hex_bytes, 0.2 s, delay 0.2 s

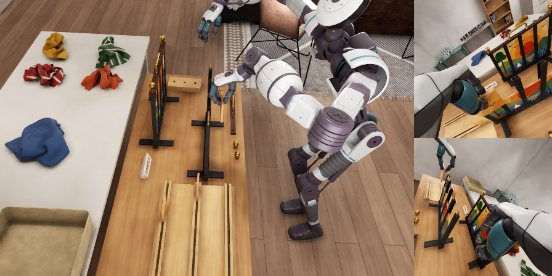R 51 1017 1893, -11 99 -13, -65 -17 -74, 41, tips 21 27 153, 30 88 155, 6 88 154. L 108 1038 1384, -4 100 1, 100 4 -3, 2, tips 21 -47 153, 29 -70 155, 6 -70 155. Base. Camera 1453, 3 67 74, 100 -4 0

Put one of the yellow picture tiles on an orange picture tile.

800800800800800800A8280080080080080080080080080095B6E376681C8147E1FFF8008008008038137F6800800800800800800
